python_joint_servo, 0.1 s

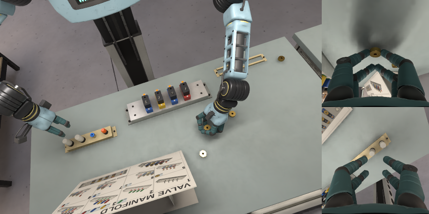R joints 45 69 -55 116 -107 90 -10, 413 -299 170, 0 0 -100, -61 -79 0, 33, tips 18 -24 131, 19 25 131, -19 25 131, -19 -24 131. L joints 56 42 -80 66 -85 52 29, 550 212 31, 12 -41 -90, 96 27 1, 20, tips 19 18 130, 19 -18 131, -19 -7 127, -19 6 127. Torso joints 848. Base. Camera 765 67 763, -45 1 -89, 29 95 -14
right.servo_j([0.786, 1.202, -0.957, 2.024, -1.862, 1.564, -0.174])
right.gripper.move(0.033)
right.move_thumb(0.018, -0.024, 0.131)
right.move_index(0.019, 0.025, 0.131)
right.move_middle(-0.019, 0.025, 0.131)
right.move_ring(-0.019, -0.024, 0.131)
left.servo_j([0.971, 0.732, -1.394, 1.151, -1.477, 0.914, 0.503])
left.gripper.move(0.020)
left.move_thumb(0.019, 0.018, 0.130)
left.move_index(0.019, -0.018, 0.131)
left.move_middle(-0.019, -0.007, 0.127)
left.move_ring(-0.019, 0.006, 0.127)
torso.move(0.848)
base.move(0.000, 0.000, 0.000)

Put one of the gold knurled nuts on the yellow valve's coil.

right.servo_j([0.785, 1.204, -0.957, 2.027, -1.863, 1.562, -0.173])
right.move_index(0.019, 0.024, 0.131)
left.servo_j([1.039, 0.880, -1.481, 1.502, -1.652, 0.835, 0.989])
left.gripper.move(0.005)
left.move_thumb(0.019, 0.009, 0.128)
left.move_index(0.019, -0.005, 0.126)
left.move_middle(-0.019, -0.006, 0.127)
left.move_ring(-0.019, 0.004, 0.126)
